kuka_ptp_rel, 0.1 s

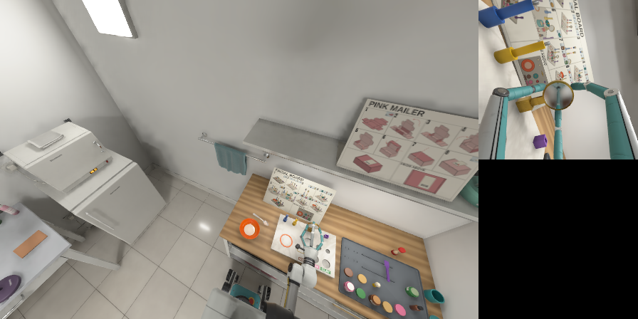R joints -19 -1 2 110 14 -1 30, 569 -286 108, 100 -4 0, -2 -71 70, 60, tips 0 -36 199, 32 18 199, -32 18 199. Torso joints 439. Base. Camera 51 23 1163, 62 25 -74, 36 -93 0

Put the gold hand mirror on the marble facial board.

PTP_REL {A1 -0.21, A2 -0.07, A3 -0.04, A4 0.16, A5 -0.04, A6 0.06, A7 -0.02}
GRIP(46.3)
SET_thumb({thumb_x 0.0, thumb_y -6.0, thumb_z 1.0})
SET_index({index_x 7.1, index_y 4.9, index_z 2.0})
SET_middle({middle_x -7.9, middle_y 5.0, middle_z 2.0})
